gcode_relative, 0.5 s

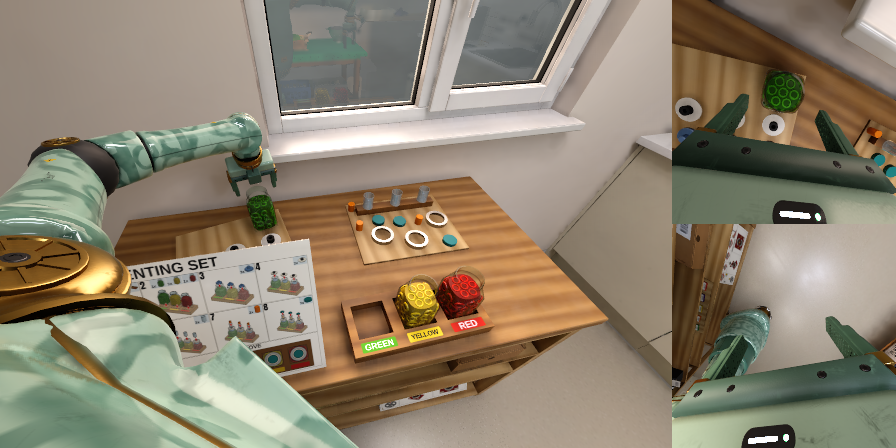R 358 -444 235, 0 0 -100, 0 -100 0, 110. L 465 598 178, 18 29 -94, 86 -51 1, 94. Base. Head 36 45. Camera 105 48 644, 57 42 -71, 59 -81 0

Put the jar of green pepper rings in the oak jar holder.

T2 G91 G1 X4.8 Y9.7 Z-40.4
